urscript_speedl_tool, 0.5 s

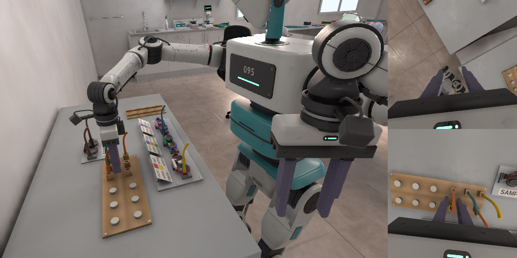R -274 478 624, -2 100 -1, -33 1 94, 27. L 174 314 283, 0 100 -1, -100 0 5, 60. Base. Camera 534, -2 48 88, 100 3 0

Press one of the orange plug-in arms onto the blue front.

speedl(in_tool([0.050, -0.001, 0.012, 0.00, 0.00, 0.00]), a=5) # right
rq_move(202) # right
speedl(in_tool([0.000, 0.000, 0.000, 0.00, 0.00, 0.00]), a=5) # left
rq_move(136) # left
set_base([0.000, 0.000, 0.000])
